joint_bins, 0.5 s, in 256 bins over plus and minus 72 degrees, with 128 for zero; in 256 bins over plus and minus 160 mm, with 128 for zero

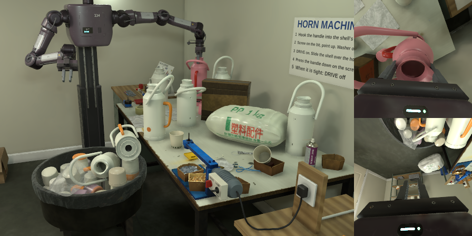R joints 0 32 -32 124 54 -75 5, 501 -245 367, 67 -23 -71, 31 95 -2, 24. L joints -17 95 -39 28 -59 50 89, 121 834 358, 0 1 -100, -73 68 0, 83. Torso joints 907. Base. Camera 2402 -523 712, -85 43 -30, 45 89 0

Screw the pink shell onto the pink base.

128 128 128 128 128 128 128 56 121 122 127 123 140 132 165 170 128 128 128 128
